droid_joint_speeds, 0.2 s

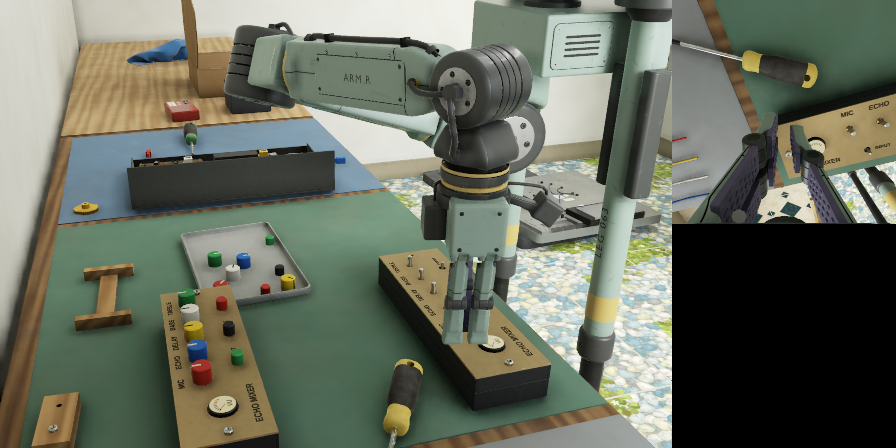R joints 6 107 -76 119 112 -94 133, 444 336 104, 0 0 -100, -30 -95 0, 12. Torso joints 561. Base. Camera 754 891 487, -27 -88 -40, -95 30 -1

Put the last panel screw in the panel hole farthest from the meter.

[0.25, -0.18, -0.01, -0.34, -0.21, -0.21, -1.01, 0.90, -0.001, 0.000, 0.000, 0.00]
